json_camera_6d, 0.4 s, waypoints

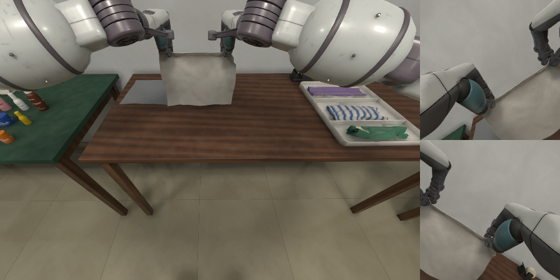R 57 -318 567, -7 18 98, -10 -98 18, 0, tips 22 49 153, 31 63 155, 6 59 154. L -145 -318 564, 5 18 98, -9 98 -18, 0, tips 21 -46 153, 26 -61 154, 6 -58 153. Base. Head 0 49. Camera 1321, 0 -66 -75
{"right": {"position": [0.057, -0.318, 0.567], "rotation": [-0.993, 0.083, -0.087, -0.097, -0.979, 0.177], "gripper": 0.000, "thumb": [0.022, 0.049, 0.153], "index": [0.031, 0.063, 0.155], "middle": [0.006, 0.059, 0.154]}, "left": {"position": [-0.145, -0.318, 0.564], "rotation": [0.995, 0.078, -0.067, -0.089, 0.980, -0.178], "gripper": 0.000, "thumb": [0.021, -0.046, 0.153], "index": [0.026, -0.061, 0.154], "middle": [0.006, -0.058, 0.153]}, "base": [0.000, 0.000, 0.000], "head": [0.003, 0.849]}

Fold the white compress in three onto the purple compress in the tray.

{"right": {"position": [0.058, -0.318, 0.567], "rotation": [-0.993, 0.083, -0.087, -0.097, -0.979, 0.177], "gripper": 0.000, "thumb": [0.022, 0.059, 0.150], "index": [0.030, 0.055, 0.152], "middle": [0.007, 0.056, 0.153]}, "left": {"position": [-0.145, -0.318, 0.564], "rotation": [0.995, 0.079, -0.066, -0.090, 0.980, -0.179], "gripper": 0.000, "thumb": [0.024, -0.069, 0.145], "index": [0.029, -0.044, 0.147], "middle": [0.006, -0.053, 0.151]}, "base": [-0.001, -0.070, 0.000], "head": [0.004, 0.848]}
